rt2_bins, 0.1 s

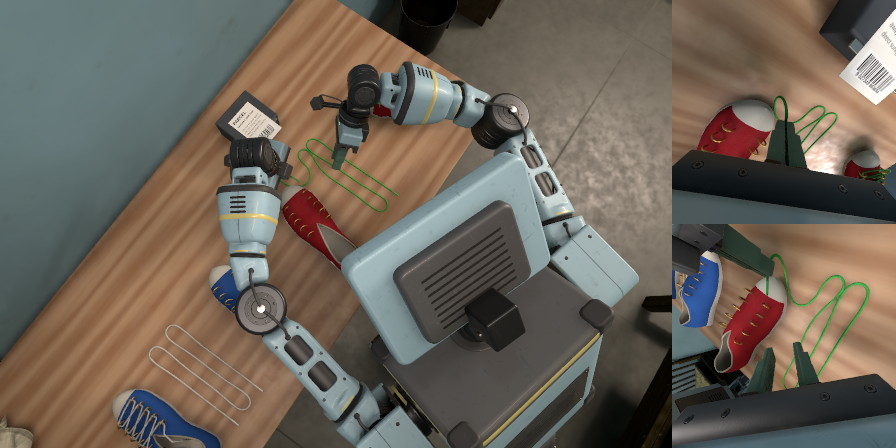R 588 -60 114, -21 52 -83, 68 -53 -50, 26. L 650 56 84, -7 -24 -97, 51 -84 17, 1. Base. Camera 321 182 1175, 14 -13 -98, -64 -77 1

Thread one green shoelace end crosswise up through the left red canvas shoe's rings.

0 128 142 122 133 123 136 194 120 131 126 123 130 135 254 128 128 128
